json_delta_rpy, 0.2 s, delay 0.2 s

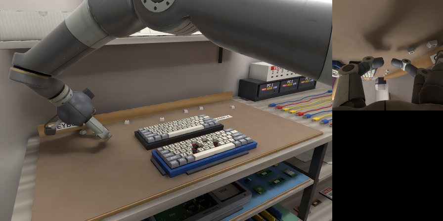R 773 6 45, -2 -58 -82, 98 -16 8, 17, tips 0 -21 157, 30 125 157, 0 19 160, -30 122 159. Base. Camera 203 349 352, 61 -71 -35, -76 -65 -2

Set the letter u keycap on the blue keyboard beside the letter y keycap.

{"arm": {"position": {"x": -0.3, "y": -1.2, "z": -7.9}}}
